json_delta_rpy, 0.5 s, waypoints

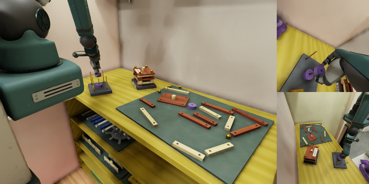R 503 307 110, 7 -8 -99, 75 67 0, 19, tips 16 23 124, 16 69 126, 6 44 63. Base. Camera -106 -461 424, 72 55 -42, 60 -80 -1

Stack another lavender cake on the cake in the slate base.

{"arm": {"position": {"x": -0.8, "y": 0.8, "z": -7.6}, "rotation": {"roll": 0.1, "pitch": -0.2, "yaw": -0.1}, "grip": 0.04, "thumb": {"thumb_x": 0.7, "thumb_y": 7.6, "thumb_z": -1.2}, "index": {"index_x": 0.8, "index_y": -7.8, "index_z": -1.5}, "middle": {"middle_x": 0.0, "middle_y": 0.0, "middle_z": -0.1}}, "base": {"forward": -0.1, "left": 0.0, "turn_left": 0.0}}
